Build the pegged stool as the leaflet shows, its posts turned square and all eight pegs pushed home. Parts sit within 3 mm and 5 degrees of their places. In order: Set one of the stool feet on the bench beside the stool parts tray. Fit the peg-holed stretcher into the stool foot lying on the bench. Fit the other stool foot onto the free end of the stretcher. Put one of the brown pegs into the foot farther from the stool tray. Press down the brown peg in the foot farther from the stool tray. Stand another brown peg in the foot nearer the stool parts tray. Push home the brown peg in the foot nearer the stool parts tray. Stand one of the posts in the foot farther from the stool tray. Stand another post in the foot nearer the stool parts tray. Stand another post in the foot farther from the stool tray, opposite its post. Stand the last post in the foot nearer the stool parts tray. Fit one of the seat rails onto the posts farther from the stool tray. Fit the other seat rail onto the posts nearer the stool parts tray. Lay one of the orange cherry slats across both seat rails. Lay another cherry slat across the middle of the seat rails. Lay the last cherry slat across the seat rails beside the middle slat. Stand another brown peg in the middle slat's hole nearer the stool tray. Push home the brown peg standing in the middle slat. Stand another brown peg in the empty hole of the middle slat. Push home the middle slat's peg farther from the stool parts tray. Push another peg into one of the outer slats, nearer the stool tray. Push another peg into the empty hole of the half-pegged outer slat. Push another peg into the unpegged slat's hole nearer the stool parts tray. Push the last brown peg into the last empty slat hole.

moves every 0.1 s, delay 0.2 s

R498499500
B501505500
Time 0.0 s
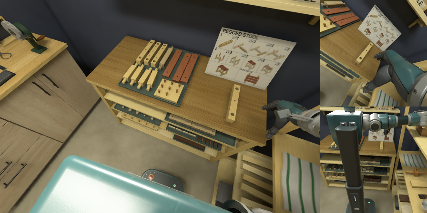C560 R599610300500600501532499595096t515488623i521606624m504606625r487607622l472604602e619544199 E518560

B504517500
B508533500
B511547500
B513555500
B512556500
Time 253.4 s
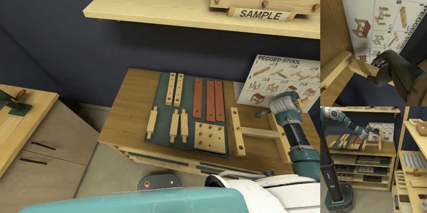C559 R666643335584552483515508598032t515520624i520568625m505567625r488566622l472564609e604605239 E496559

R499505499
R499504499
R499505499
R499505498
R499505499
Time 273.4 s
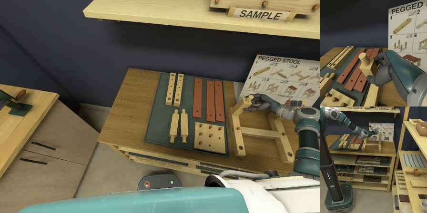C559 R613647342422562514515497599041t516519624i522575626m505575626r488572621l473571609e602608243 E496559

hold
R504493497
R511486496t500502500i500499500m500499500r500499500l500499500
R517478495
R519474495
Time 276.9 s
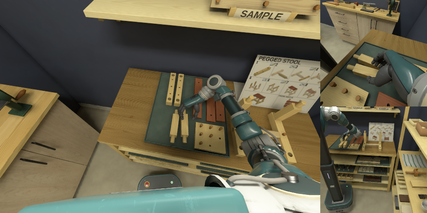C559 R536658328494587451401499510043t515518624i521576626m504576626r488576621l473578609e584614273 E496559

hold
hold
hold
R497503500500500499500t500501500i500498500m500499500r500498500l500498500
R496508501500499499500t500508499i500495499m500497499
R496509500t500502500i500498500m500498500
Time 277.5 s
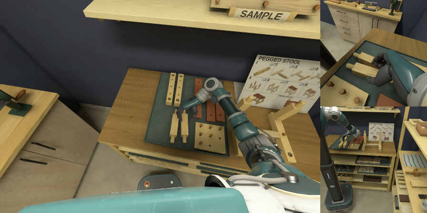C559 R535661328495587451400499509043t515518624i521576626m504576626r488576621l473578609e583615273 E496559

R497507500t500502500i500498500m500499500
R496504499t500497500i500502500m500502500r500502500l500501500
R494502499t500494500i500505500m500505500r500505500l500504500
R494500499t500492500i500508500m500507500r499508500
Rt500493500l500504500
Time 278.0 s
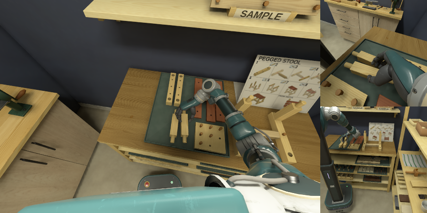C559 R534665328496587451400500508037t515522624i521573625m504574625r488573621l473576609e581616274 E496559

R501499499r499506501l500504500
R504498499t500504500i500496500m500497500r500498501l500498500
R504498499m500495500r500496500
Ri500495500m500495500
Rt500505500m500499500r500497500
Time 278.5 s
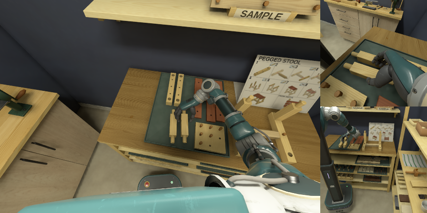C559 R533665328496587451400500508051t515514624i521579625m504580625r487581622l473581609e581616274 E496559

Rt501515498i500493499m500497499
R499503499t500503500i500497500m500499500
R499506498t500496500i500501500
R499509498
R499509499
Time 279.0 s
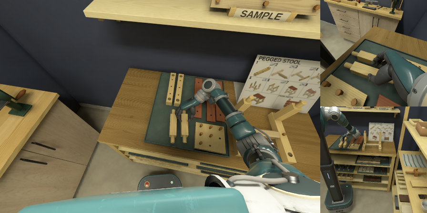C559 R534665328496587451400500508031t516527623i521571625m504574625r487575622l473578609e581616274 E496559

R499509499
R499508499
R499505498
hold
R499500499
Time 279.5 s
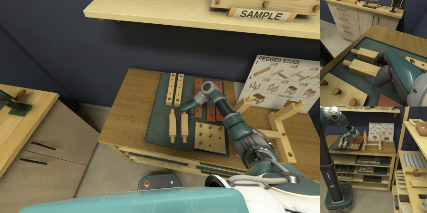C559 R534669328496587451400500508041t515519624i521574625m504574625r487575622l473578609e579617275 E496559

Rt500504500i500495500m500495500r500495500l500495500
hold
Rt500504500i500495500m500495500r500495500l500495500
Rt500505499m500499499r500495500l500494500
Rt501521495i500491497m500496498
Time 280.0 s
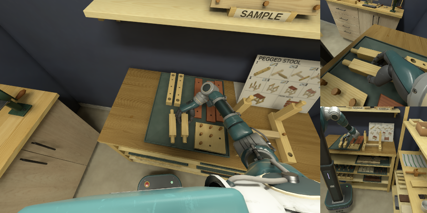C559 R534670328496587451400500508036t515520624i521571625m504571625r487571622l473574609e579617275 E496559

Rt503535488i500484495m500492497r500495499
Rt503538486i499481494m500490497r501494498
Rt503537486i499479494m500489497r501493498l500498500
hold
Rr500494498l500498500
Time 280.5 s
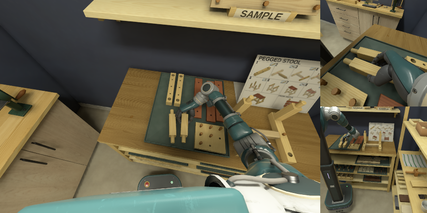C559 R534670328496587451400500508032t517523624i520571625m504570625r487569622l473569609e579617275 E496559

Rt501537486m501490497l500498500
hold
hold
R499500499
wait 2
R499490499t500537485r501495499
R499479499
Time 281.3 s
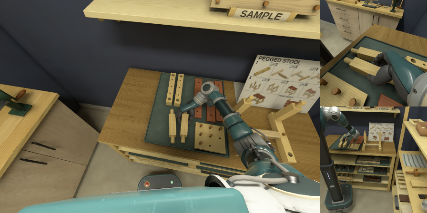C559 R534670328496587451400500508032t517523624i520570625m504570625r487568621l473567609e579617275 E496559

R501468499501501499500
R504464498501502498500
R514465495504506495500t499537485
R523471492507509492500
R530476490510511489500
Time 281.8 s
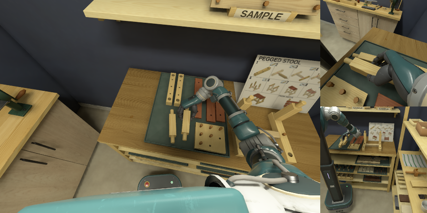C559 R535658328497588452401502510032t517524624i520571625m504570625r487568622l473567609e583615274 E496559

R532479490510512488500
R531480491510512488500
R531481491510512488500t498537485
R531481491510512488500
R532481490510512488500
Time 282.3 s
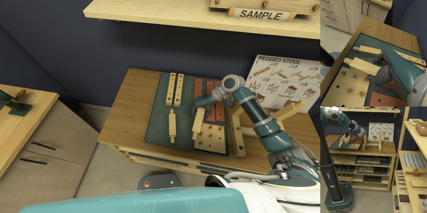C559 R551647324506594468406517531032t517524624i520571625m504570625r487569622l473567609e598608261 E496559

R533482489510512488500
R533484488511512488500
R533486488511512488500
R533487487510512488500
R534488487510512488500
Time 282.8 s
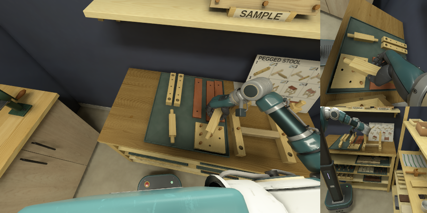C559 R568639320521596482420527554032t516524624i520570625m504570625r487569622l473568609e612594246 E496559

R535490486510512488500
R536492485510512487500t498537485l501498499
R537493484509512487500
R538495483509512487500
R540497482509512487500
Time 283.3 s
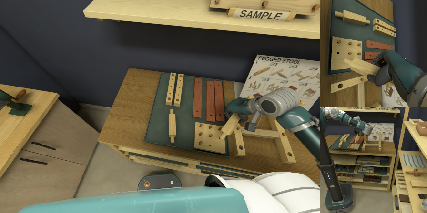C559 R587634314538592493440530574032t516524624i520570625m504570625r487569622l473568609e615588228 E496559

R540498481510512487500
R541499481510512486500
R541501480510512486500
R542502480509512487500
R542503480509512487500
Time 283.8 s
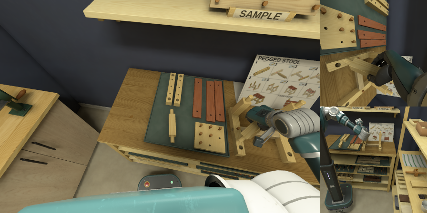C559 R608632305556583497465527590032t516523624i520570625m504570625r487569622l473568609e606594208 E496559

R543504480509512487500
R543505480510512487500
R543505480510512487500
R543505480509512486500
R543505481509512486500
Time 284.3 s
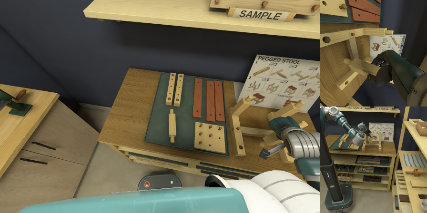C559 R631634295572569496490516598032t516524624i520570625m504570625r487569622l473568609e592600194 E496559

R542504482509512487500
R539505483509511489500
R530507487507508491500
R521509491505505494500t497537485r501494498l500499500
R510506496502503496500
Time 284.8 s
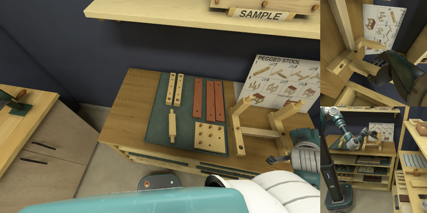C559 R653636285583554489512502599032t516523624i520570625m504570625r487569622l473568609e578609191 E496559

hold
hold
hold
hold
hold
hold
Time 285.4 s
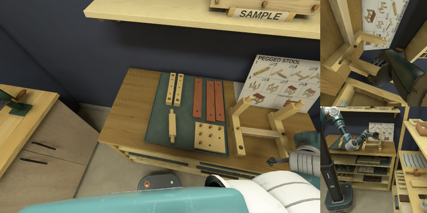C559 R657638283585550487516498599032t515523624i520570625m504570625r488569622l473569609e574614192 E496559

R499499501
R499499502
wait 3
R501500500498500500500
R503502499497500500500
R503505499496500501500
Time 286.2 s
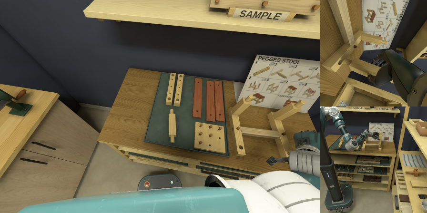C559 R657638283585550487516498599032t514523624i520570625m504570625r488569622l473569609e574614193 E496559

R502507499
R501504500498500500500
hold
hold
hold
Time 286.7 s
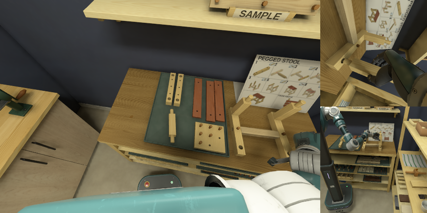C559 R659640283585551485516503599032t514523624i520570625m504570625r488569622l473569609e576613193 E496559

hold
R498501500
R498503500t499537485i501479494r500494498
R499505500
R499505500
R499505500
R498505500
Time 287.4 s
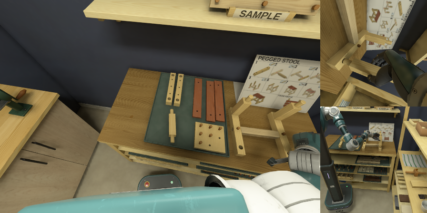C559 R659642283585550485516503599032t515523624i522570625m504570625r487570622l473569609e576613193 E496559

R499506500
R499505500
R499505500
R499505500
R499505500
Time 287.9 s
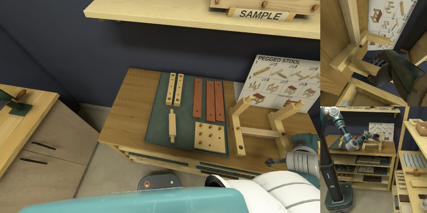C559 R659645282585550485516503599032t515523624i522570625m504570625r487570622l473569609e575615194 E496559

R499505500t500537485i499480494m500490497
R499505500
R499506500
R499505501
R499505501
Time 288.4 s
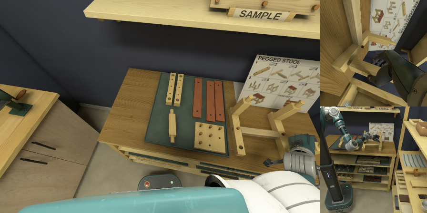C559 R659647282585550485516503599032t515523624i522570625m504570625r487570622l473569609e574616195 E496559

R499505500
R499505500
R499505500
R499505500
R498504500
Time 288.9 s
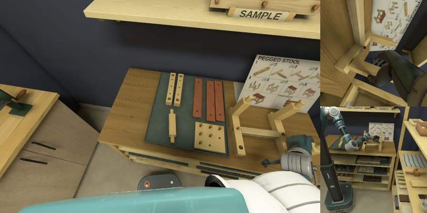C559 R659650283585550485516503599032t515523624i522570625m504570625r487570622l473569609e572617196 E496559

hold
R499502500499499500500
hold
hold
R499500501500500500500t501537485
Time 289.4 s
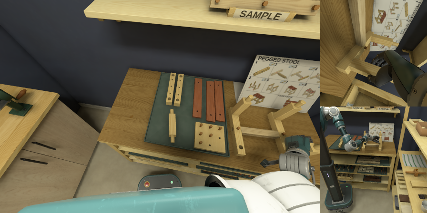C559 R659651283585550485515503599032t514523624i522570625m504570625r487570622l473569609e572617196 E496559

hold
hold
R499500500
hold
R499499501
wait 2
Rt502535487i499481494m501491497r501495499
Rt500518496i499491498m500496499r500498499l500499500
R499500500t499500500i500500501m499500500r499500500l500501500
Rt500499500i500501500m500501500r500501500
Rt500499500i501502500m500502500r500502500l500502500
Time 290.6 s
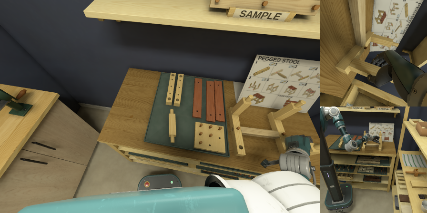C559 R659651283585550485515503599033t515522624i521570625m504570625r487570622l473569609e572617196 E496559

Rt500499499i500502499m500502500r500503500l500503500
Rt500498500i500503500m500503500r500504500l500504500
Rt500494500i500505500m500505500r500505500l500508500
Rt500497500i500503500m500503500
Rr501502500
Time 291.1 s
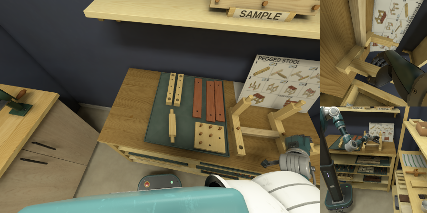C559 R659651283585550485515503599040t515519624i522574625m503574625r487574622l473573609e572617196 E496559

Rt500501500i499500500
R494496501
R487490502m501499500r500499500l500499500
R480483503t500501500i500499500
R476478503t500501500
R474475504
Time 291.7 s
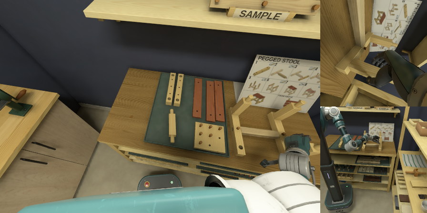C559 R657650283585550485515503599044t515517624i521576625m504576625r488576622l473579609e571617195 E496559

R473475504
R469478507499498502500
R464484510497494506500
R460491513495491510500
R458498515494489512500
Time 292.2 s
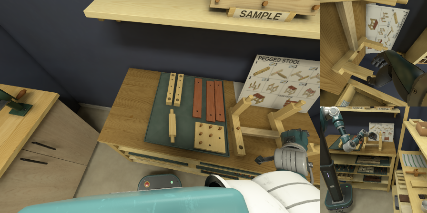C559 R644639285585551486514504599043t515518624i521576625m504575625r488576622l473578609e569616192 E496559

R458501516494487513500
R458502517494487513500
R458502516493487514500
R458502516493487514500
R459502516493487514500
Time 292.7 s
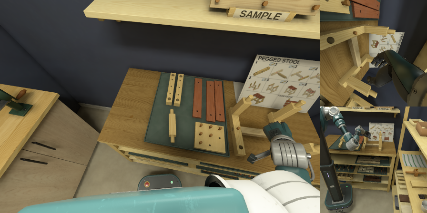C559 R624637293576565496493514599043t515518624i521575625m504575625r488576622l473578609e578610191 E496559

R459503517494488513500
R459503517493488513500
R459503516493487513500
R460503516492487513500
R460505515492487513500
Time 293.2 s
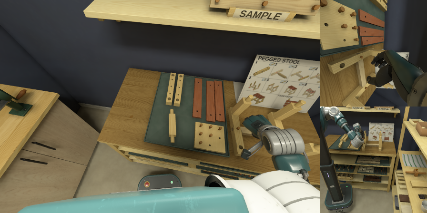C559 R603639301559581503468520592043t515518624i521575625m504575625r488576622l473578609e590606198 E496559

R460505515491488513500
R460506514491488513500
R460506514491487512500
R461506514491487511500
R461506513490487511500
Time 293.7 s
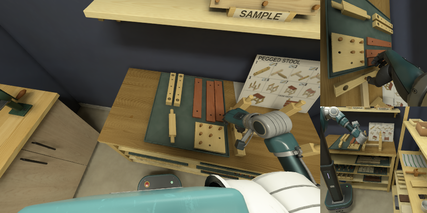C559 R583642309539592501443523579043t515518624i521575625m504575625r488576622l473578609e600605214 E496559

R461507513490488511500e502507539
R461507512490488511500e496510539
R461508512489488511500e491512539
R461508512489487511500e488513539
R461509512489487510500
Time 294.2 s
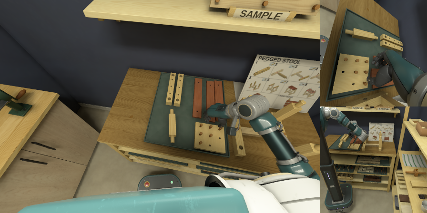C559 R563645315522597492423522560043t515518624i521575625m504575625r488576622l473578609e603607233 E496559

R462509511489487510500
R462508510489488510500
R462509510489488510500
R461509510489487509500
R461509511489487509500
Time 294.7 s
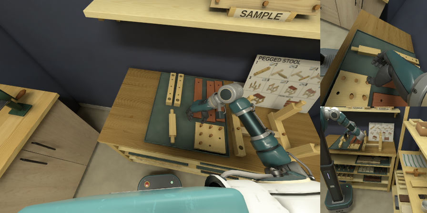C559 R543650321508597476409517537043t515518624i521575625m504575625r488576622l473578609e594614253 E496559

R461509511489488509500
R463511510489488509500
R465513509490488509500
R472515507492491507500
R482518504495495504500
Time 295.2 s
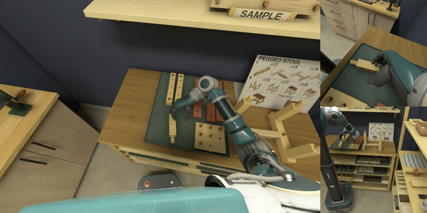C559 R524655326500591458401507513043t515518624i521575625m504575625r488576622l473578609e579619271 E496559

R492515501
R498508499500499500500
hold
hold
hold
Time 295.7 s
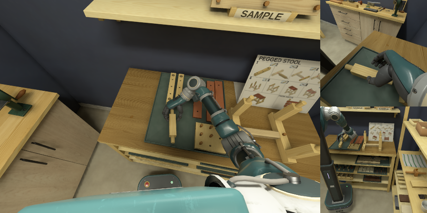C559 R516661328499587450400500503043t515518624i521575625m504575625r488576622l473578609e570620278 E496559

hold
hold
R499499498
hold
R499500498
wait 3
R500506499
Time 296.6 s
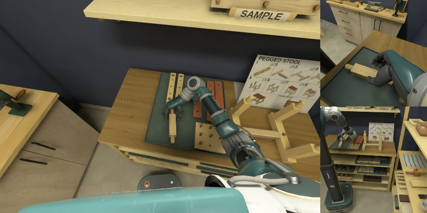C559 R516661328499587451400500503043t515518624i521575625m504575625r488576622l473578609e570620278 E496559

R500512499500500501500
R500515498
R500514498
R500512499
R499510499
R499509499
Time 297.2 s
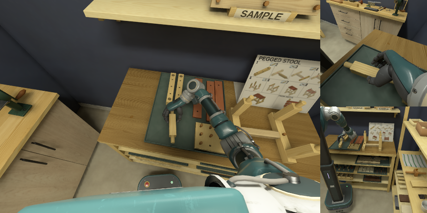C559 R517667328498587451400499503043t515518624i521575625m504575625r488576622l473578609e569621277 E496559

R499508499
R499505499
R499502499
hold
Rt500502500i500497500m500497500r500497500l500497500
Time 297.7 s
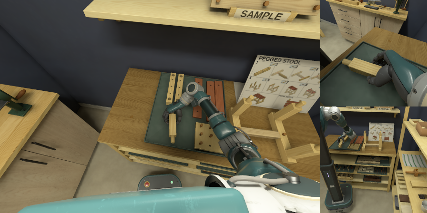C559 R517671328498587450400499503043t515518624i521575625m504575625r488576622l473578609e568621277 E496559

Rt500505500i500495500m500495500r500495500l500495500
Ri500495500r500495500
Rt500504500i500495500m500495500r500495500l499495500
Rt500501500i500499500m500499500r500494500l499494500
Rt501515497i500493498m500497499
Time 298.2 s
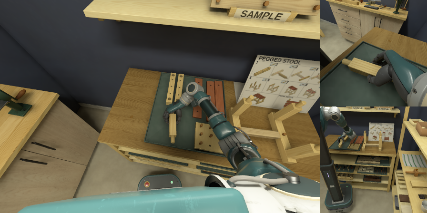C559 R517671328498587451400499503036t515520624i521571626m504571625r488571622l473573609e568621277 E496559

Rt503530491i500486496m500494497r500497499l500497500
Rt504540485i499481494m500490497r500495498
Rt503538485i499480494m500491497r501494498
Rt502538485i499478493m500489496r501495499l500498500
hold
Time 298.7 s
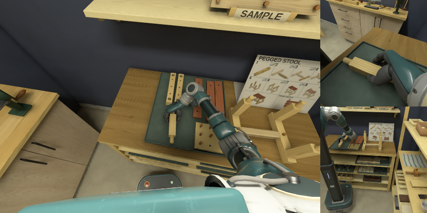C559 R517671328498587451400499503032t516523624i521570625m504570625r487569622l472568609e568621277 E496559

hold
R499489499l501498500
R499477499
R500466499501500500500
R504463498502500500500
R517463496507501500500
